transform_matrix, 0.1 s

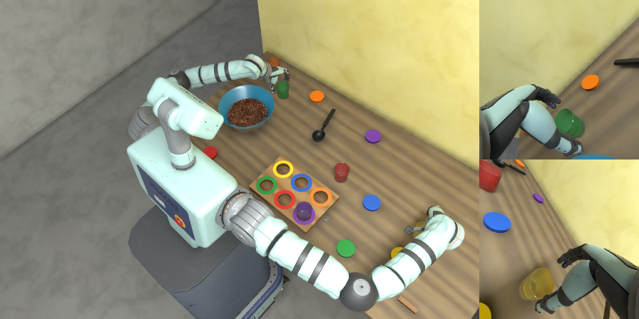R 465 -560 98, 0 0 -100, 94 35 0, 70, tips 13 -2 105, 18 80 105, 4 81 105. L 612 174 106, 6 -7 -100, -100 2 -6, 70, tips 12 2 104, 18 -80 105, 3 -81 105. Base. Camera -177 -607 1292, 30 46 -83, 70 -70 -13
right matrix: -0.350 0.937 -0.003 0.465 0.937 0.350 0.002 -0.560 0.003 -0.002 -1.000 0.098; gripper: 0.070; thumb: 0.013 -0.002 0.105; index: 0.018 0.080 0.105; middle: 0.004 0.081 0.105
left matrix: -0.026 -0.998 0.063 0.612 -0.997 0.022 -0.068 0.174 0.067 -0.065 -0.996 0.106; gripper: 0.070; thumb: 0.012 0.002 0.104; index: 0.018 -0.080 0.105; middle: 0.003 -0.081 0.105
base: 0.000 0.000 0.000

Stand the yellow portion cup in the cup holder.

right matrix: -0.350 0.937 -0.003 0.465 0.937 0.350 0.001 -0.560 0.002 -0.003 -1.000 0.098; thumb: 0.013 -0.002 0.104; middle: 0.003 0.081 0.105
left matrix: 0.094 -0.990 0.103 0.646 -0.995 -0.098 -0.031 0.215 0.041 -0.100 -0.994 0.107; index: 0.018 -0.081 0.105
